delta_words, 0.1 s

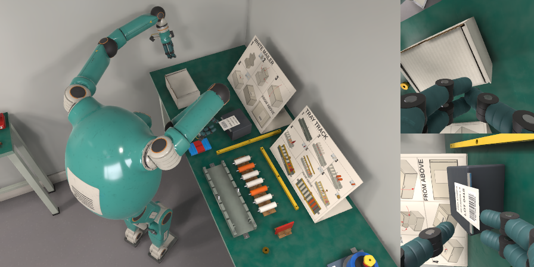R 33 1502 1140, 80 43 42, -38 90 -20, 26, tips 0 -22 145, 12 21 147, -12 21 146. L -177 1412 1531, 23 95 -21, 7 20 98, 0, tips 0 6 145, 12 -4 146, -12 -3 146. Base. Camera 1614, -2 81 59, 100 2 0

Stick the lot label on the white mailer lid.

R right 4 down 1 near 4 tipright 1 open 1t500500500i500500500m500500499 L down 1t500499500i500501499m500502499 B500500500
